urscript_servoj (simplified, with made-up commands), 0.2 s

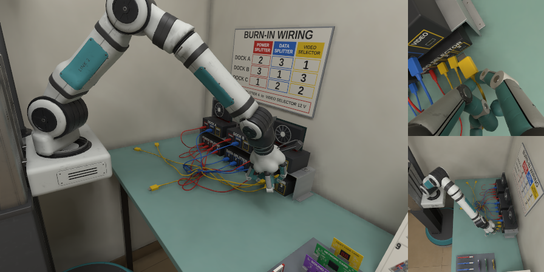R joints 41 34 99 -136 -30 -78, 611 -357 905, 52 2 -86, -86 -3 -52, 39, tips 0 28 99, 9 -1 147, 16 22 108, -16 22 108, -8 -1 146. Torso joints 633. Base. Camera 16 -758 1305, 56 75 -36, 81 -58 6
servoj([0.7090, 0.6007, 1.7234, -2.3764, -0.5276, -1.3602])
rq_move(192)
set_thumb([0.000, 0.028, 0.099])
set_index([0.009, -0.001, 0.147])
set_middle([0.016, 0.022, 0.108])
set_ring([-0.016, 0.022, 0.108])
set_little([-0.008, -0.001, 0.146])
set_torso([0.633])
set_base([0.000, 0.000, 0.0000])

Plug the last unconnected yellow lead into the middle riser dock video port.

servoj([0.6720, 0.5104, 1.7600, -2.4647, -0.5620, -1.2496])
rq_move(193)
set_thumb([0.000, 0.028, 0.100])
set_index([-0.011, 0.000, 0.134])
set_little([0.012, 0.000, 0.134])
set_base([0.000, 0.000, -0.0002])
